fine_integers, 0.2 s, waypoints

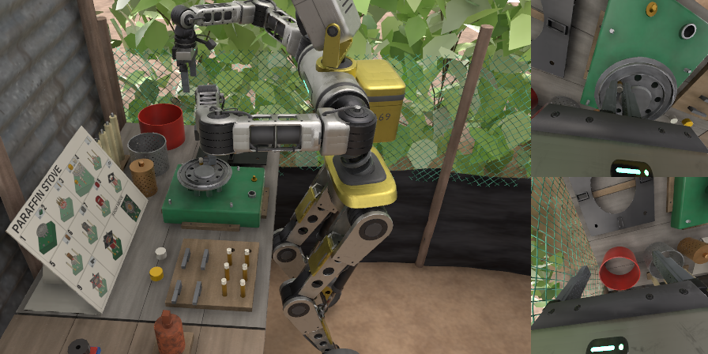R 423 -363 236, 0 0 -100, 19 98 0, 110. L 367 -80 115, 0 0 -100, 0 100 0, 10. Base. Camera 363 1114 947, -10 -79 -60, -99 13 0
42332,-36320,23597,2996,31270,52,11000,36739,-7952,11506,-72,-31390,55,1036,0,0,0

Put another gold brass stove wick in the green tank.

42333,-36315,23595,2995,31271,51,11000,36739,-7953,11606,-77,-31398,51,2336,4,1,0
